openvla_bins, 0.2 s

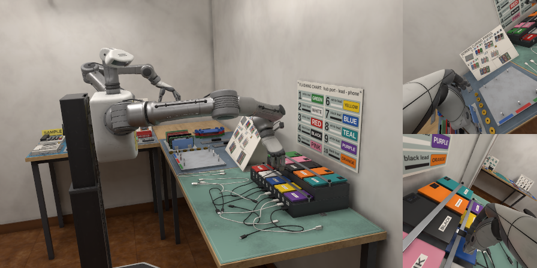R 340 154 1452, 16 94 31, 18 28 -94, 0, tips 19 45 123, 19 59 124, 7 48 68, -11 46 61. L -196 -178 2008, 5 97 24, -97 11 -22, 104, tips 9 10 133, 25 -112 135, 6 -113 135, -11 -113 131. Base. Camera 633, -5 -97 -24

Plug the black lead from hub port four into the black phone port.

124 129 128 128 128 128 0 128 128 128 128 128 128 128 128 128 128 128 128 129 128 128 128 128 128 255 128 128 128 128 128 128 128 128 128 128 128 128 128 128 128
